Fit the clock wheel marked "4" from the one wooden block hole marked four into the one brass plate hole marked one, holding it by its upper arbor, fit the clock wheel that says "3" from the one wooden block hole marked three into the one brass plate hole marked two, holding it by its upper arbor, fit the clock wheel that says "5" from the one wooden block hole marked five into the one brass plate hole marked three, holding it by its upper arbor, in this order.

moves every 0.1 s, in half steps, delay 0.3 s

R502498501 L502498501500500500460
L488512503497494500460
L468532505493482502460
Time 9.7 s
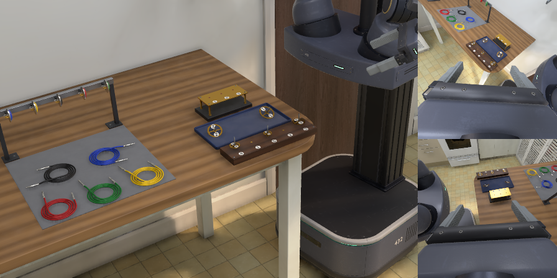C532 R497666733528558423408495462110e548594789 L589672602420552530527486595110e651600648

L448542505490474503500
L432544503489468504500
R500500503 L422544500490464503460
L416544501493464499460
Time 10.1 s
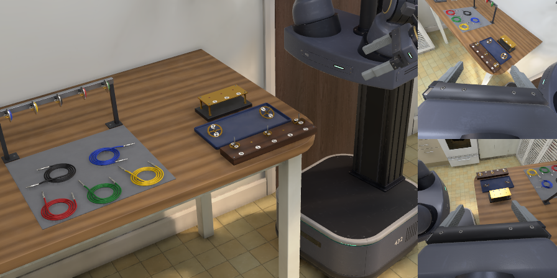C532 R497666732528558424408495462110e548594789 L584677602417552521518489598105e651600649

L410546501497464498460
L408546502501464493470
L406546503504466488500
L407546506508468483500
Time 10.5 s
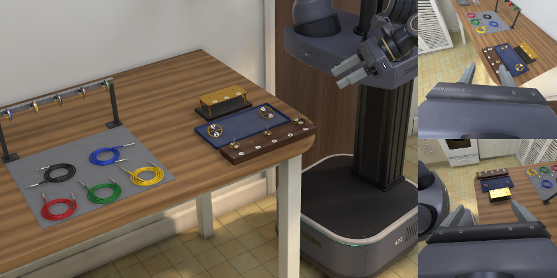C532 R497666733528558424408495462110e548594789 L566687602414551497493495600047e649600648

L410546509513474477500
L417542509515480474500e442538450
L422536506514482473500e455558437
L429536506516486469500
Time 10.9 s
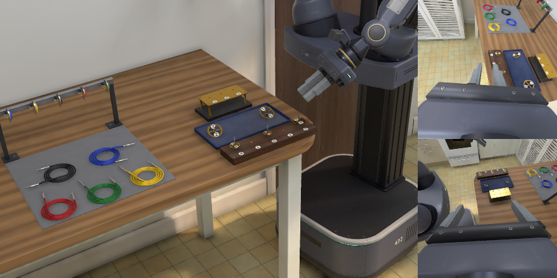C532 R497666733528558424408495462110e548594789 L545698602423560480469493595024e641605638

L438532505516488469500
L443530509514492468500
L445530508513494467500
L451530508514494468500
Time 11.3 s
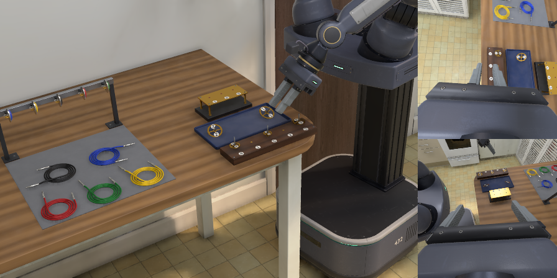C532 R497666733528558424408495462110e548594789 L529706603441578480456490589024e630616626

L454530507514496465500
L457528507514498465500
L458528508511498466500
L462530506510498467500
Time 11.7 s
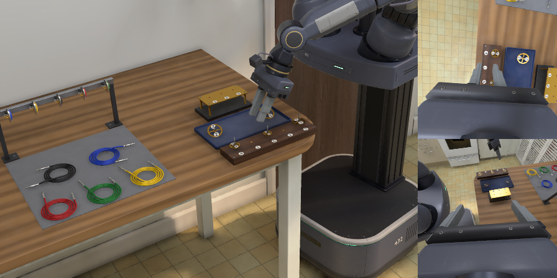C532 R497666733528558424408495462110e548594789 L517713605462592487450491586024e614628620

L465536506510498467500
L472542504509498469500
L484546505506500479500
L496548502502500491500
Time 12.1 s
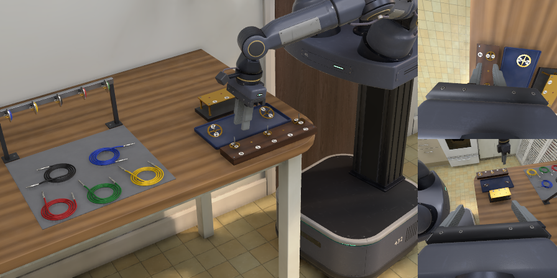C532 R497666733528558423408495462110e548594789 L507720606487599496447496585024e592641622

L502532497
L502514497
hold
hold
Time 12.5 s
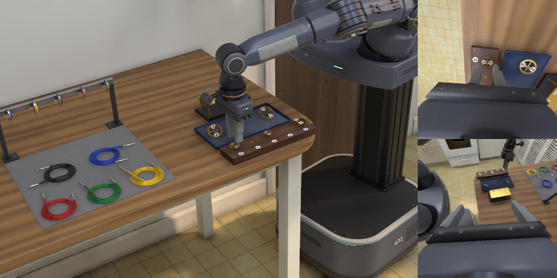C532 R497666733528558423408495462110e548594789 L504730607501600501447500585024e578655628

hold
hold
hold
L504496501
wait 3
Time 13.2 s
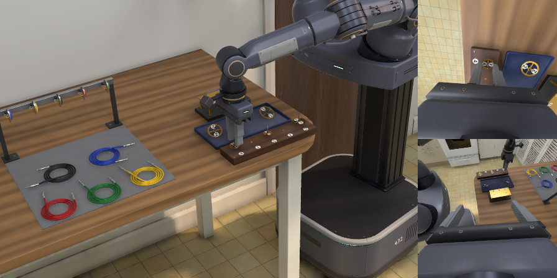C532 R497666733528558423408495462110e548594789 L504731607500600500447500585024e578656628

L501498498
L500498497
hold
hold
hold
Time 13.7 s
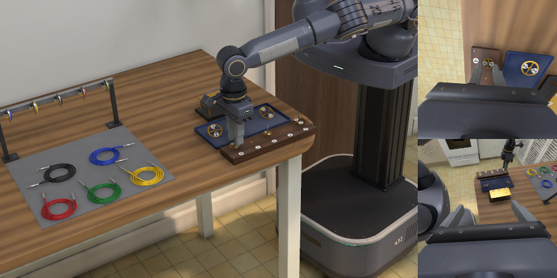C532 R497666733528558423408495462110e548594789 L504731607500600500447500585024e578655628

L503498500500500500476
hold
hold
hold
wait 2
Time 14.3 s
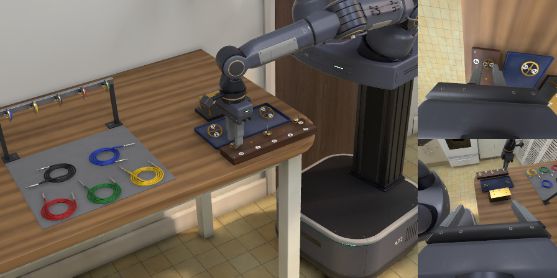C532 R497666733528558423408495462110e548594789 L504731606500600500447500585024e578656628

hold
hold
hold
hold
L503494500
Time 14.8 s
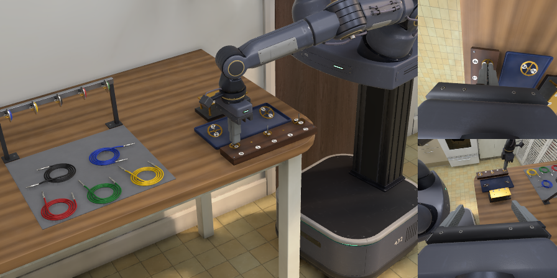C532 R497666733528558423408495462110e548594789 L504731607500600501447499585001e578656628

L502488501
L502474501
L502460504
L499444514500504500500
L494434531500510500500
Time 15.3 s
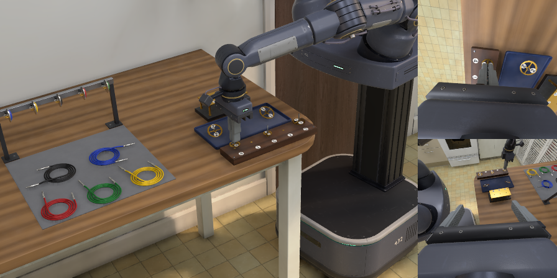C532 R497666733528558423408495462110e548594789 L504729607500600500447500585001e578655629

L486446557500516500500
L482464579500520500500
R503498500 L478478594500522500500
L478486597500522500500
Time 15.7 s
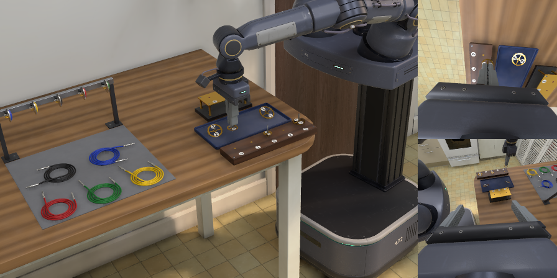C532 R497666733528558423408495462110e548594789 L502717612500600500451500587001e578649630

L477490598500520500500
L475490597502520501500
L476490596502522501500
L477492598500522500500
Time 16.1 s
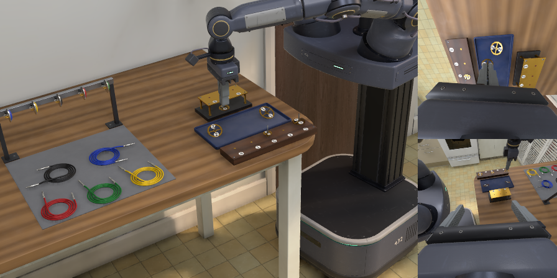C532 R497666733528558423408495462110e548594789 L497713632500600500466501594001e575644635

L478494597500518500500
L477500591502514501500
L481518577502508501500
L487536556
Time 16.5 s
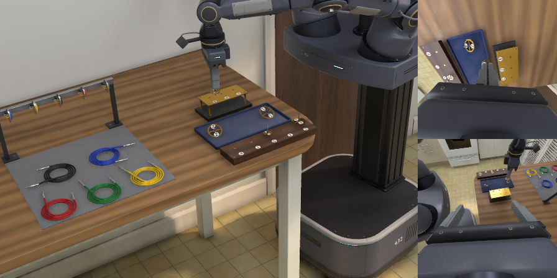C532 R497666733528558423408495462110e548594789 L491711653500600500481500598001e569643643

L496540528
L501534508500500500500
L503520500
hold
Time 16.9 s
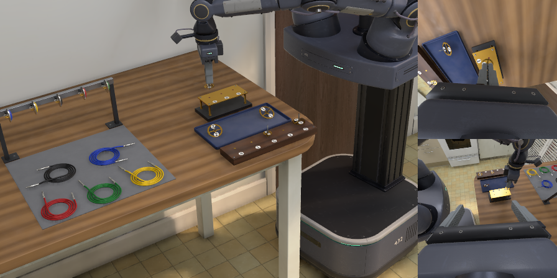C532 R497666733528558423408495462110e548594789 L487717668500600500486500599001e563645651

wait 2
L503502500
L501508498
L501510498
L503506500
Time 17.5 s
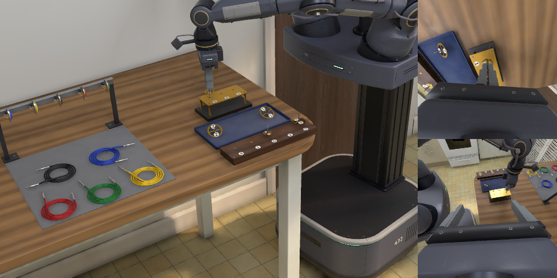C532 R497666733528558423408495462110e548594789 L487720668500600500486500599001e563648652

L503504500
L503502500
hold
hold
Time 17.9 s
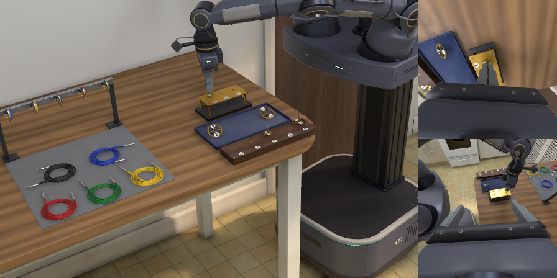C532 R497666733528558423408495462110e548594789 L487722668500600500486500599001e562649651

L503498500
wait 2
L503500500
hold
L503500500
hold
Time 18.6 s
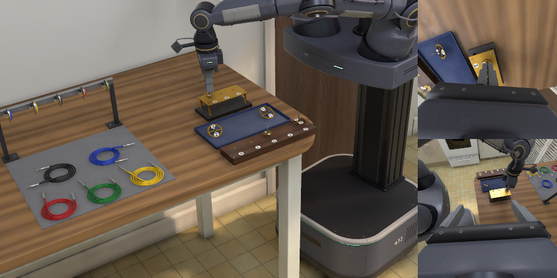C532 R497666733528558423408495462110e548594789 L487723668500600500486500599001e562649651

hold
L503498500500500500522
hold
hold
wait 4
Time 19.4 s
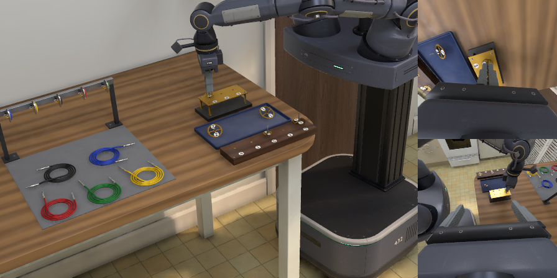C532 R497666733528558423408495462110e548594789 L487723668500600500486500599003e562649651

hold
L503474500
L508448496e510468503
L535442484500494500500
L566452467500486500500
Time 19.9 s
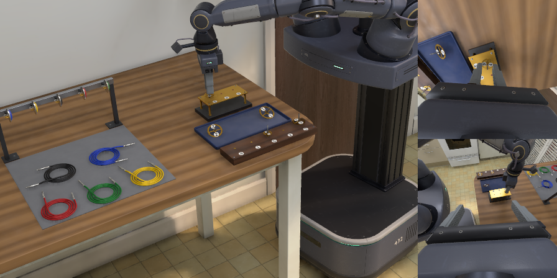C532 R497666733528558423408495462110e548594789 L487723668500600500486500599023e562649652

L587472453500482500500
L594490451500480500500
L599500448500480500500
L598504449500480500500
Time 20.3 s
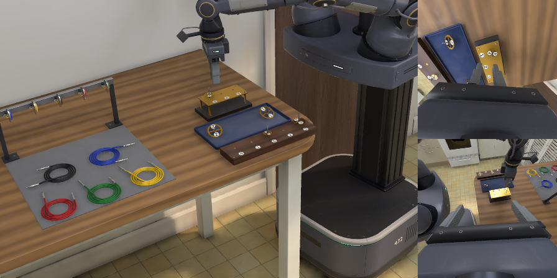C532 R497666733529558423408495462110e548594789 L494713664500600500481500598023e569639647

L599504448501478498500
L598504449501478498500
L598504449500480500500
L598504449500480500500
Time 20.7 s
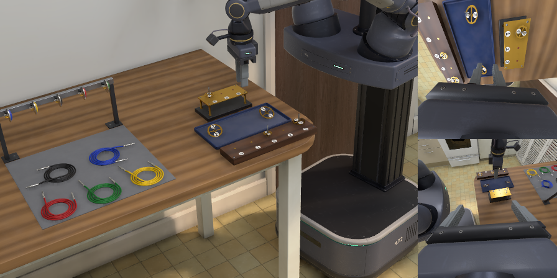C532 R497666733529558423408495462110e548594789 L514712654499600499467500594023e586629634

L595510449501480498500
L588524452501484498500
L568548464500490500500
L544568479
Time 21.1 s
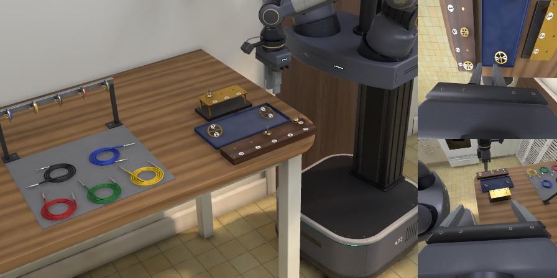C532 R497666733529558423408495462110e548594789 L535713642499600500452500588023e605621628

L523566490
L508552496
L502526501
L500508503
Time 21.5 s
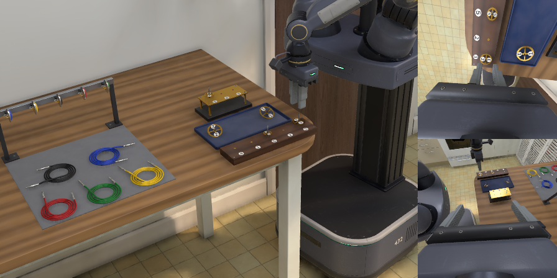C532 R497666733528558423408495462110e548594789 L550723634500600500445500584023e614621625

hold
hold
hold
hold
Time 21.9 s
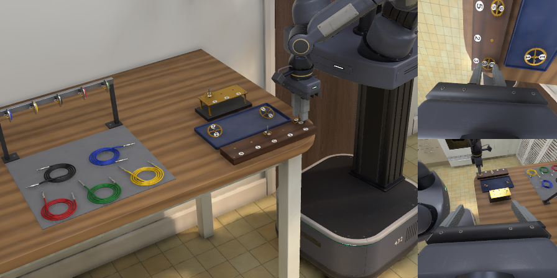C532 R497666733528558424408495462110e548594789 L551731634500600500445500584023e612624623

hold
L500498500
hold
hold
hold
L502500501500500500476
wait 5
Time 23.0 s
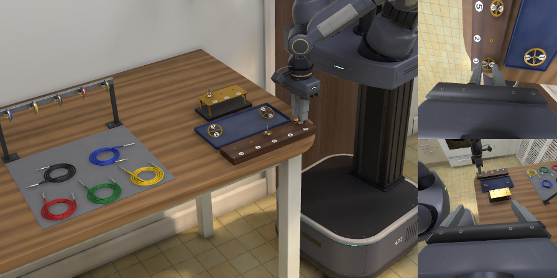C532 R497666733528558423408495462110e548594789 L551731634500600500445500584023e612624623

hold
hold
hold
hold
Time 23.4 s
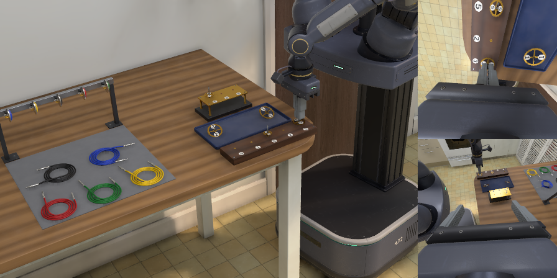C532 R497666733528558423408495462110e548594789 L550731634500600500445500584002e612624623

L503494500
L502488501
L500474503
L499458504498502499500
L489442511500506500500
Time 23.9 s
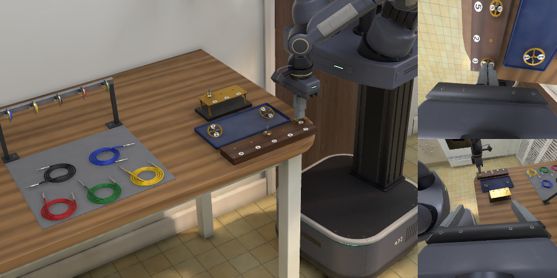C532 R497666733528558423408495462110e548594789 L550730634500600500445499584001e612624623

L471434521500512500500
L448446538500518500500
L431466553500520500500
L421480560500522500500
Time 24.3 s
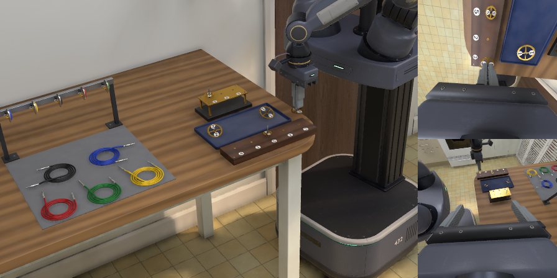C532 R497666733528558424408495462110e548594789 L548720636500600500448500585001e614620625

L419488562500524500500
L419490562500524500500
L418490560500524500500
L418490560500522503500
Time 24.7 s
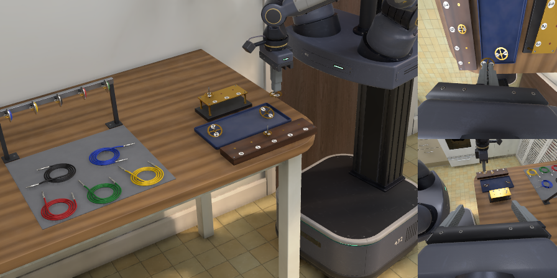C532 R497666733528558424408495462110e548594789 L533713647500600500462500592001e604621629

L419492562500522503500
L419494562500520500500
L422500558500516500500
L434518550499510502500
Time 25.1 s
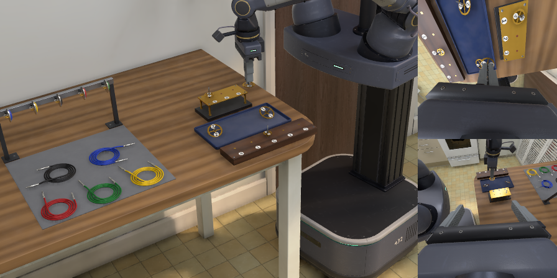C532 R497666733528558424408495462110e548594789 L514711660500600500479500598001e587627635

L451534538
L475540519
L494536505
L503520500
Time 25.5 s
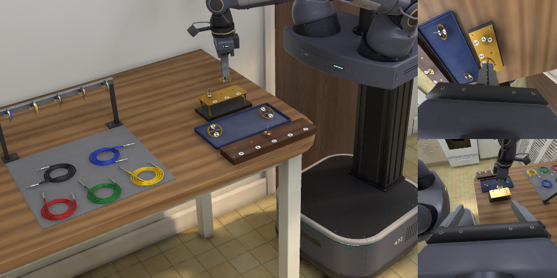C532 R497666733528558423408495462110e548594789 L498714672501600500489501599001e571636646

hold
hold
hold
hold
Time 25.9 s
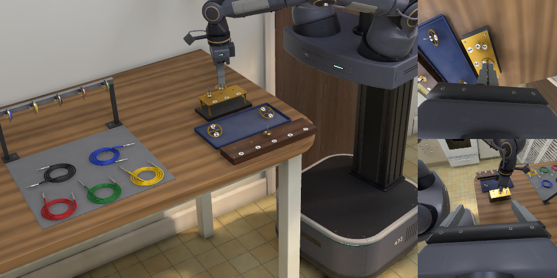C532 R497666733528558423408495462110e548594789 L496720674500600500489500599001e567640648

hold
L504498498
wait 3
L503506500
L500512500
L501512498
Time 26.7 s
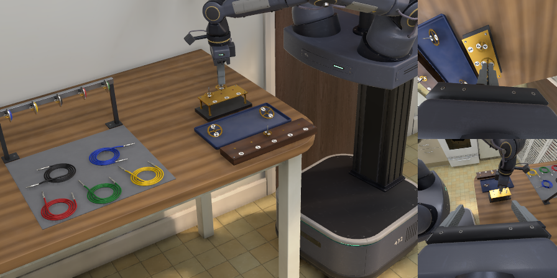C532 R497666733528558423408495462110e548594789 L496720673500600500489501599001e567640648

L503506500
L503504500
L503504500
L503502500
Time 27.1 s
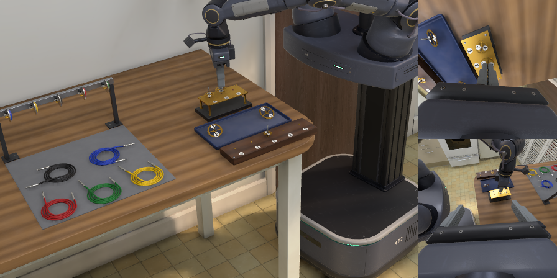C532 R497666733528558423408495462110e548594789 L496722673500600499489501599001e567641648

hold
hold
L503502502
hold
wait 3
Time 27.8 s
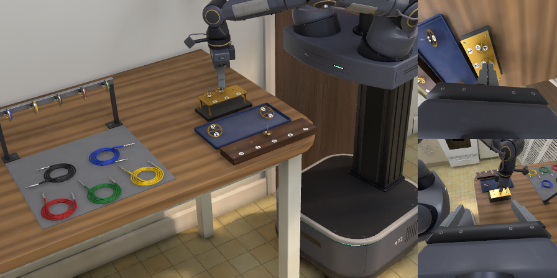C532 R497666733528558423408495462110e548594789 L496722673500600499489501599001e567642648

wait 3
L503498502
hold
hold
L503500502
L503502500
hold
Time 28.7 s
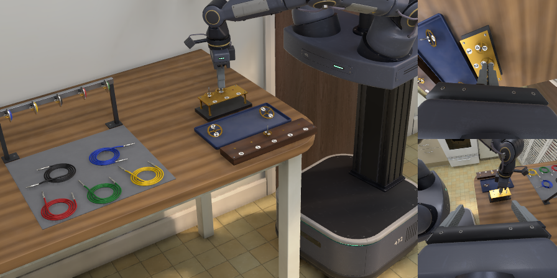C532 R497666733528558423408495462110e548594789 L496723674500600499489501599001e567642648

hold
L503500500502500501522
hold
hold
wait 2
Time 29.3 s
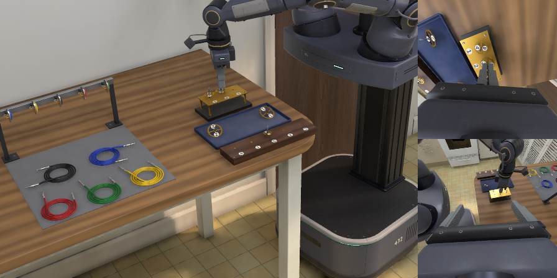C532 R497666733528558423408495462110e548594789 L496723673500600500489500599001e567642648

L503498500
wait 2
L503472500
L506448495500498500500
L520442468500492500500
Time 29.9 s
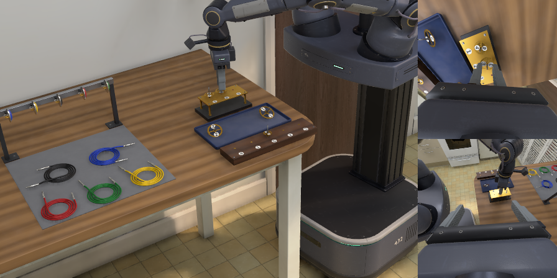C532 R497666733528558423408495462110e548594789 L496723674500600500489500599023e567642648

L539454437500484500500
L552474414500478500500
L555492409500476500500
L559500404500474500500
